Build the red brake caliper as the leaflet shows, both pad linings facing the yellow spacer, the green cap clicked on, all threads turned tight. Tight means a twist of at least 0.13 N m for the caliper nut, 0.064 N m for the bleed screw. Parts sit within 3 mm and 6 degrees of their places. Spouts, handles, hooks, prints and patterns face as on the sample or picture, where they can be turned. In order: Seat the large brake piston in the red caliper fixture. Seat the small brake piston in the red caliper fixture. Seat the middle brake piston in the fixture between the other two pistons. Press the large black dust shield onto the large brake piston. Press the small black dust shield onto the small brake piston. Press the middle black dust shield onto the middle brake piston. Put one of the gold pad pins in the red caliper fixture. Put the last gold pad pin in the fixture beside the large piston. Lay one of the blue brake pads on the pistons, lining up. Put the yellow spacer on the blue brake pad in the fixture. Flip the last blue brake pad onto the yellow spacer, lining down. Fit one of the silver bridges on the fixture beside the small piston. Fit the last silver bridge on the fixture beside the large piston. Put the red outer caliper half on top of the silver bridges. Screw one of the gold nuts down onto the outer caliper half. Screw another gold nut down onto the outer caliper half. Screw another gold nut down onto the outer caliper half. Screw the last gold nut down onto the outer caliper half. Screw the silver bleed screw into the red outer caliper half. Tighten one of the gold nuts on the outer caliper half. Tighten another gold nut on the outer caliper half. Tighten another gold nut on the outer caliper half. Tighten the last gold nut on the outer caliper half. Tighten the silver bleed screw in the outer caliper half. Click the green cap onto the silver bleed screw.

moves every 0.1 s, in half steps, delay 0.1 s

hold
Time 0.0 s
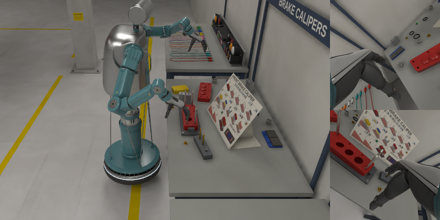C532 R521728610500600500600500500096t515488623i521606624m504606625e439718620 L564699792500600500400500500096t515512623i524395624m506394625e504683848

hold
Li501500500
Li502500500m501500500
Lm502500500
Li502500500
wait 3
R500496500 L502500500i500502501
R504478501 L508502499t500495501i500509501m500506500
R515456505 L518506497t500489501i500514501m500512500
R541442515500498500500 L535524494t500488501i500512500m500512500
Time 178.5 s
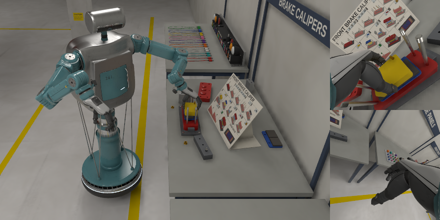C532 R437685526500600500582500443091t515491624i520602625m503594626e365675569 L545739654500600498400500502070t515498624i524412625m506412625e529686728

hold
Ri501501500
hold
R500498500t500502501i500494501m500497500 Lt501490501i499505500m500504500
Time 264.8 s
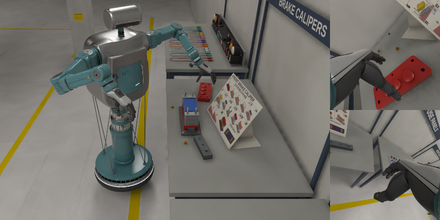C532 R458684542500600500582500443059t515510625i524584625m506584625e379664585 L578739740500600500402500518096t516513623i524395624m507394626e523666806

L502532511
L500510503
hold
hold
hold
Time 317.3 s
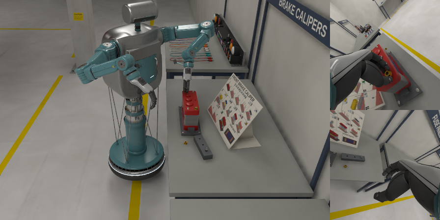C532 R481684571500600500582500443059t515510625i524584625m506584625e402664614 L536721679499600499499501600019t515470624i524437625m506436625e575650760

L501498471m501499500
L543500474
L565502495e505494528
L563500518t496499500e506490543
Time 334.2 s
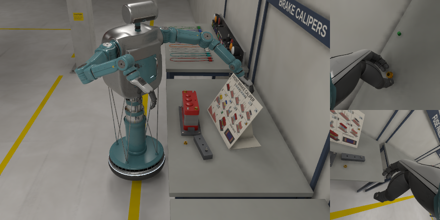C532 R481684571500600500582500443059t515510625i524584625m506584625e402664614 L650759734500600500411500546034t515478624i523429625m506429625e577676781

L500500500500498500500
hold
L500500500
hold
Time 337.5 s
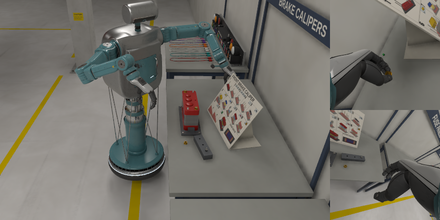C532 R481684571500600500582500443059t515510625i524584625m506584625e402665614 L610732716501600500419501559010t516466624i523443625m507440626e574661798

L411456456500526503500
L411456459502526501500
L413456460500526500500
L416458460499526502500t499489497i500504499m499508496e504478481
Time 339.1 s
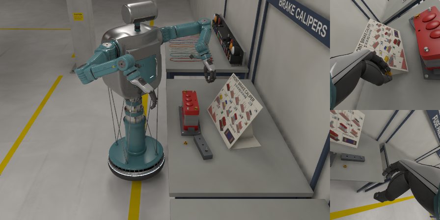C532 R482684569500600500583500444059t515510625i524584625m506584625e402664611 L576715699500600500439500579010t515467624i523442625m506440625e573654790

B507473519
B509466524
B511460529
B513455533
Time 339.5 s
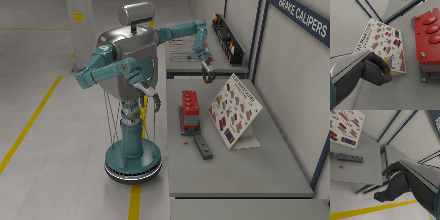C532 R487684559500600500587500450059t515510625i524584625m506584625e405664595 L571715695500600500434500575010t515467624i523442625m506440625e562654786

B514450537
B515446540
B517442543
B518439545
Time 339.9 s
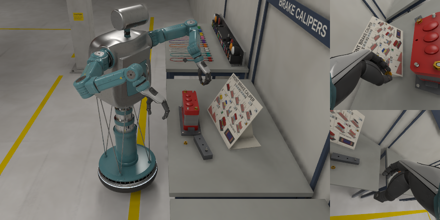C532 R498684544500600500592500461059t515510625i524584625m506584625e412664569 L565715689500600500425500566010t515467624i523442625m506440625e545654777

B519436547
B520434549
B520433550
B520432551
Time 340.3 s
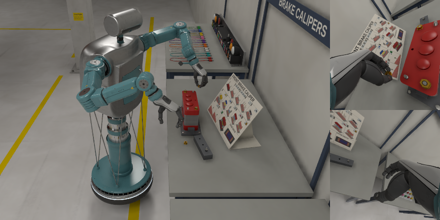C532 R513684526500600500597500475059t515510625i524584625m506584625e424664538 L558715680500600500416500554010t515467624i523442625m506440625e525654764

B520432551
B520433550
B520434548
B519436547
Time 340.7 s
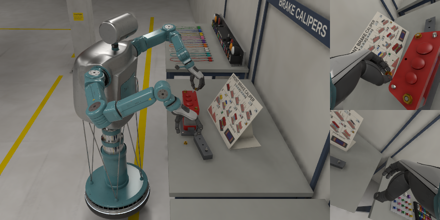C532 R530684513500600500599500489059t515510625i524584625m506584625e437664516 L553715671500600500409500542010t515467624i523442625m506440625e511654753

B518439545
B517443543
B515447540
B514452536
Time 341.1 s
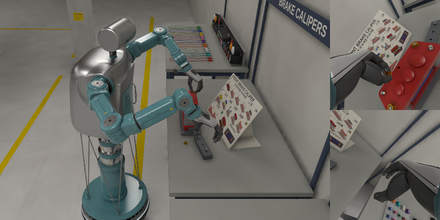C532 R550684500500600500600500504059t515510625i524584625m506584625e461664487 L549715660500600500404500528010t515467624i523442625m506440625e493654732

B512457532
Lt498493497i500502499 B510462528
B509467524
B507474519
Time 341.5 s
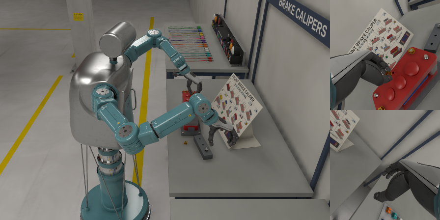C532 R563684495500600500599500513059t515510625i524584625m506584625e475664473 L547715654500600500402500519010t515467624i524443625m506441625e485654720

B505481514
B503488509
B501494504
hold
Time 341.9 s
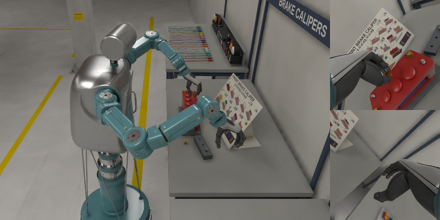C532 R567684493500600500599500516059t515510625i524584625m506584625e480664469 L547715652500600500401500516010t514467624i524443625m506441625e483654717

hold
hold
hold
hold
L496500489
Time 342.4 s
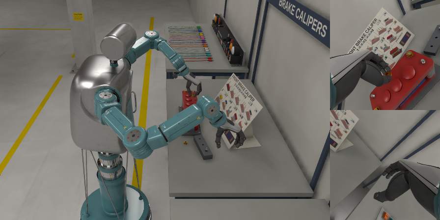C532 R567684493500600500599500516059t515510625i524584625m506584625e480664469 L547715652500600500401500516010t514467624i524443625m506441625e483654716

L489500474500502500500t500492499
L483500454500508500500
L479502441500512500500
L474502426500514500500
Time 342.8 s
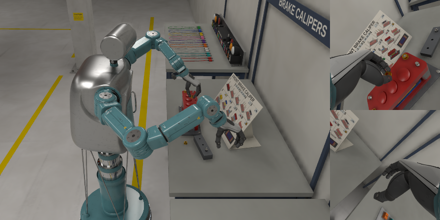C532 R567684493500600500599500516059t515510625i524584625m506584625e480664469 L544715645500600500402500520010t514467624i524443625m506441625e487653713

L470502418500514500500e546486461
L473502430500512500500
L480502449500508500500
L489502472t500492497
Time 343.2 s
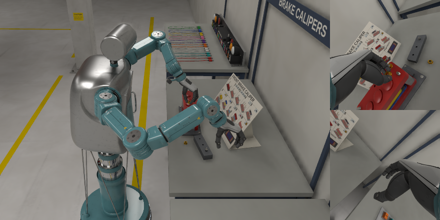C532 R567684493500600500599500516059t515510625i524584625m506584625e480665469 L539715631500600501404500528010t515467625i524443625m506440625e494651707

hold
hold
hold
hold
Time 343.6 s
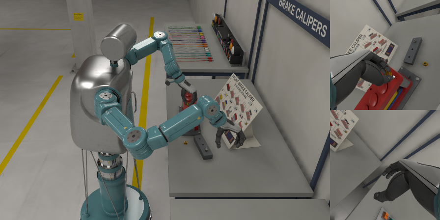C532 R567684493500600500599500516059t515510625i524584625m506584625e480665469 L538716627500600500404500530010t515467624i524443625m506440625e497651704

hold
hold
L500500502
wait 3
L500510498504500497500
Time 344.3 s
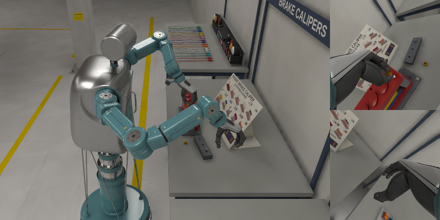C532 R567684493500600500599500516059t515510625i524584625m506584625e480665469 L538716628500600500404500529010t515467624i524443625m506440625e496651705

L499520496
L499522496504502497500
L500516500
L500508502
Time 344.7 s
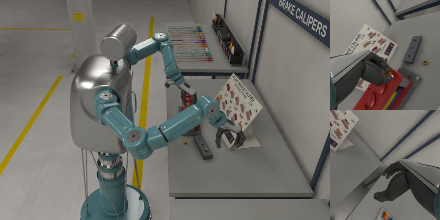C532 R567684493500600500599500516059t515510625i524584625m506584625e480665469 L538719627501600502405501530010t515467624i524443625m506440625e498653703

L500504502
hold
L502502498
hold
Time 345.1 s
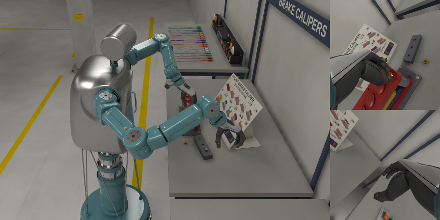C532 R567684493500600500599500516059t515510625i524584625m506584625e480665469 L538720627502600503405501530010t515467624i524443625m506440625e498653703

L499500496
L498500498
L496502499t500492498m500507497
L496502503
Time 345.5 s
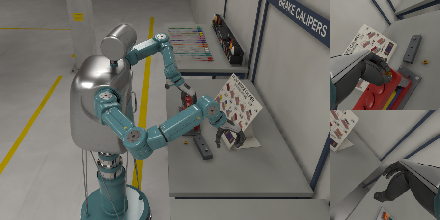C532 R567684493500600500599500516059t515510625i524584625m506584625e480665469 L538720627502600503405501530010t515467624i524443625m506441625e498654703

L499500504
L501500504
L503502504
L502504500
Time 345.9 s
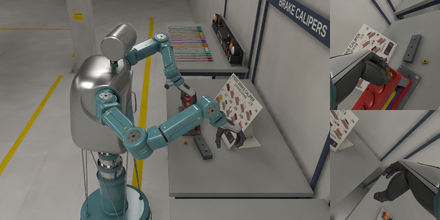C532 R567684493500600500599500516059t515510625i524584625m506584625e480665469 L538720628502600503405501530010t515467624i524443625m506441625e498654704

L502508498
hold
L500502500
Lt500491498
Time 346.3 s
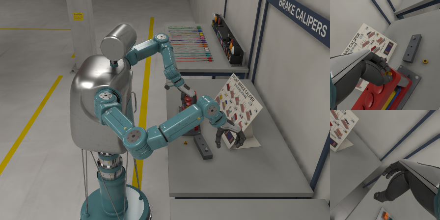C532 R567684493500600500599500516059t515510625i524584625m506584625e480665469 L538721627502600503405501530010t515467624i524443625m506441625e498654703

Lt500489497i499502499m500508496
Lt500488496i499503499
L500502500500516500500
L500502500500544500500e478494522
L498502502500564500500
L498502502500574502500e474484523
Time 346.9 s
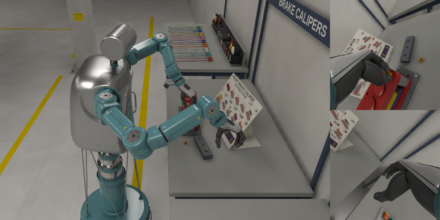C532 R567684493500600500599500516059t515510625i524584625m506584625e480664469 L538721627503600503416501554010t516467624i523443625m506440625e495653707

L498502502500574502500e484474511
L498502502498572500500
L500502502498568500500
L500502502500566500500e505534503
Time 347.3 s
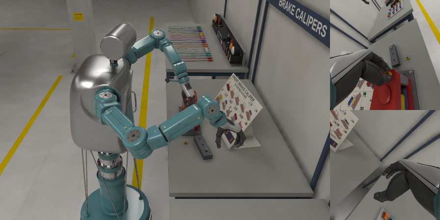C532 R567684493500600500599500516059t515510625i524584625m506584625e480664469 L538721628503600501454501589010t516466624i524443625m507440625e492650708

L501502504502568500500
L501502504500570500500
L500502502500552500500
L500502502500524500500t499490497m499510496
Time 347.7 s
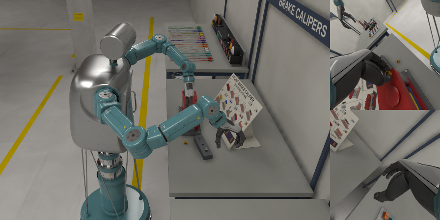C532 R567684493500600500599500516059t515510625i524584625m506584625e480664469 L538721628503600499493501600010t516466624i524442625m507440625e494657707

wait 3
Lt499493498i500502499m500506497
Lt500498500i500501500m500501500
Lt500501500i500499500m500499500
Lt500502500i500498500m500498500
Lt500502500i500498500m500498500
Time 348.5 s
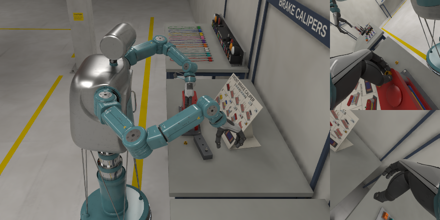C532 R567684493500600500599500516059t515510625i524584625m506584625e480664469 L538721628503600499499501600012t516467624i524441625m506439625e496658707

Lt500503500i500497500m500497500
L500500500i500497500
Lt500501500
Li499498500
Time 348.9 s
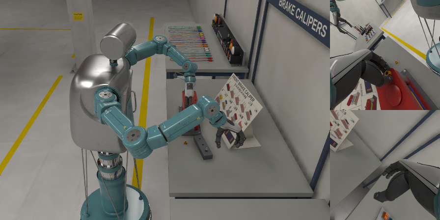C532 R567684493500600500599500516059t515510625i524584625m506584625e480664469 L538721628503600499499501600017t516470624i524439625m506436625e496658707

hold
L494498499i500498500m500499500
L469498498501500504500t499501500
L460496493501500506500
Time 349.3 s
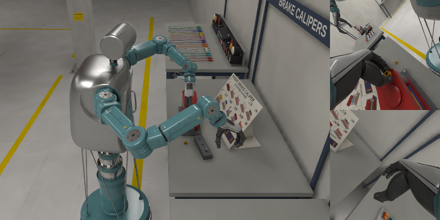C532 R567684493500600500599500516059t515510625i524584625m506584625e480664469 L535721628502600500499500600019t516470624i524436625m506435625e495658707

L492498479t499502501
L533500471
L562502484
L565500510
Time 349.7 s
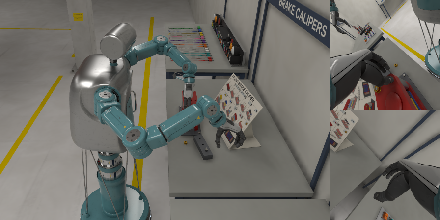C532 R567684493500600500599500516059t515510625i524584625m506584625e480664469 L538721624499600501499499600027t524477626i524435625m506435625e499659703

L549500534500500498500t491495499
L510502541t494494498
L464500535t499498499e466492537
L436498516
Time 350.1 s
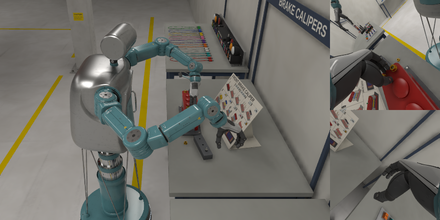C532 R567684493500600500599500516059t515510625i524584625m506584625e480664469 L542721631501600500498500600023t514471624i523431626m506435625e496660706

L431502489
L448502473t501501500i500508499
L491502463m501505498
L534502463i500500501
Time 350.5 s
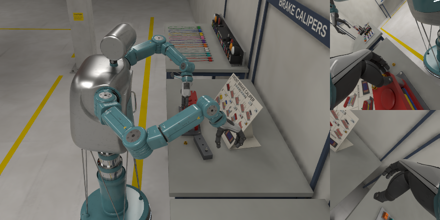C532 R567684493500600500599500516059t515510625i524584625m506584625e480664469 L533721626501600500499500600022t515472624i524435625m506434625e495658707

L562502482i500499500
L565500510t498499500
L547500534e504506497
L508502541t494494499e483498519
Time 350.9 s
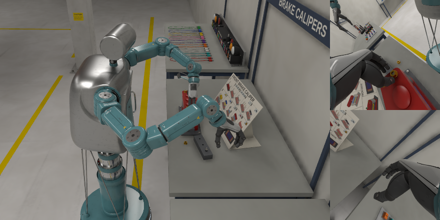C532 R567684493500600500599500516059t515510625i524584625m506584625e480664469 L543721626500600500499500600024t517474625i524435625m506435625e500660702

L464498535t499498500
L438498516
L431502491
L450502473i500509499m500501500
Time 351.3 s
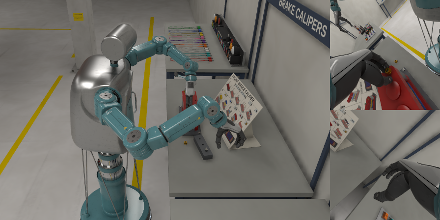C532 R567684493500600500599500516059t515510625i524584625m506584625e480665469 L535721630501600500499500600025t515471624i524432626m506430626e494659709

L491502461i500503500m501506499
L534502463i500501500m500502500
L562502484e534502463
L565500510i500499500m500499500e522504476
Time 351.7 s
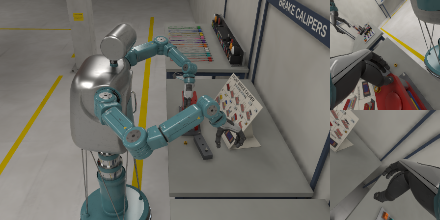C532 R567684493500600500599500516059t515510625i524584625m506584625e480664469 L538721624499600501499499600025t524476625i524435625m506435625e499659703

L549500532e500506500
L509502539t494495499e483506519
L464498535t499499499e468498535
L436500518e461494540
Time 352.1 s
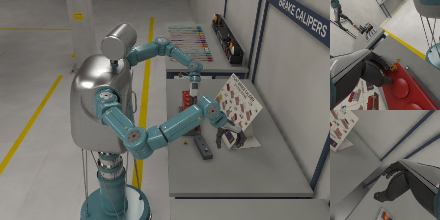C532 R567684493500600500599500516059t515510625i524584625m506584625e480664469 L543721630500600500499500600022t514471624i524434626m506434625e498660704

L431504491t501501500
L450502473i500508498
L491502461i500503499m500506498
L534500463i500501500m500502500
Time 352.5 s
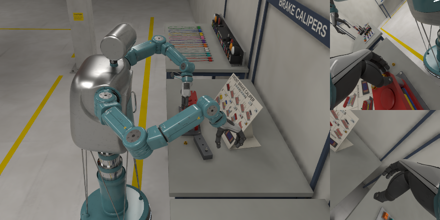C532 R567684493500600500599500516059t515510625i524584625m506584625e480664469 L533721626500600500499500600022t515472624i524435625m506434625e495659707

L562502484
L565500510
L549500532t491495499e500504500
L507502539t495494499e483498519
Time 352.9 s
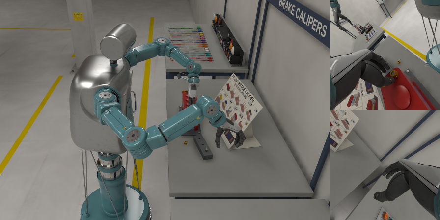C532 R567684493500600500599500516059t515510625i524584625m506584625e480664469 L544721627500600500499500600023t516473625i524435625m506435626e500660702

L464500535t499498500
L438500518
L431502491t501502500
L451502477i499508498
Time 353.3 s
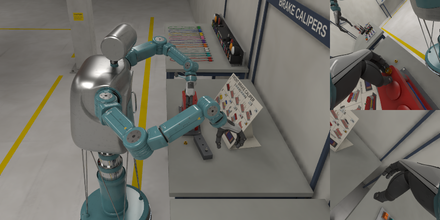C532 R567684493500600500599500516059t515510625i524584625m506584625e480665469 L535721630501600500499500600024t514471624i524433626m506430627e494660709

L501502484i500502499m501506498
L539500493m500502499
L534500498
L512500500m500499500
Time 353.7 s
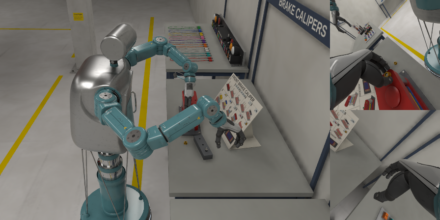C532 R567684493500600500599500516059t515510625i524584625m506584625e480665469 L538721628500600500499500600022t515472624i524435625m507435625e497660706

L500500500
hold
hold
L480500500e491490508
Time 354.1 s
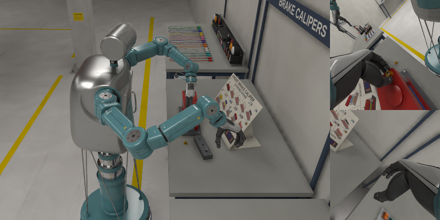C532 R567684493500600500599500516059t515510625i524584625m506584625e480665469 L538721628500600500499500600022t515472624i524435625m507434625e497660706

L453500499e481488518
L469500486e496492503
L511502471
L550502476
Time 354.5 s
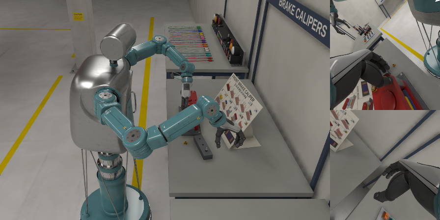C532 R567684493500600500599500516059t515510625i524584625m506584625e480665469 L534721625500600500499500600022t515472624i524435625m507434625e497659706

L567502498
L559500523t494497500
L536500538t491492499
L487502539t497496499
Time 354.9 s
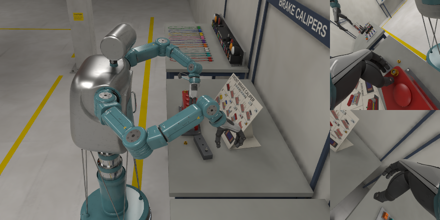C532 R567684493500600500599500516059t515510625i524584625m506584625e480665469 L544722628500600500499500600023t516472624i524435625m507434625e499661703

L446498528t499499500e461490540
L434500504
L435502482
L469504465t501501500i499505500m500505499
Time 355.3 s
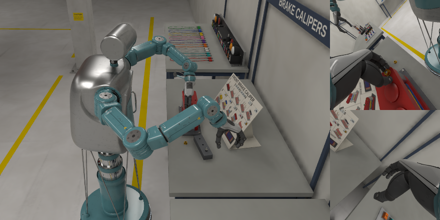C532 R567684493500600500599500516059t515510625i524584625m506584625e480664469 L533722629500600500499500600023t514471624i524434625m507432626e494659709

L517500458i500501500
L552502472m500501500
L566502496i500499500
L557500524t493497500e512506488
